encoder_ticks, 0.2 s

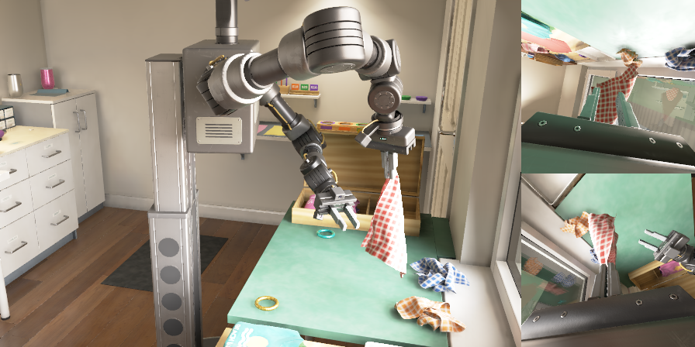R joints 123 51 -120 126 -59 8 111, 468 -275 363, 17 24 -96, -81 59 0, 2. L joints 40 19 -93 107 8 -28 42, 399 -135 166, 36 -87 -35, 92 39 0, 30. Torso joints 802. Base. Camera 209 -1473 742, -4 95 -31, 100 4 1
3447,2631,679,3486,1381,2142,3310,2,2500,2263,985,3270,2135,1727,2526,30,802,0,0,2048

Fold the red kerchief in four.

3453,2617,673,3498,1372,2116,3418,0,2500,2263,985,3268,2135,1728,2526,30,803,0,0,2048
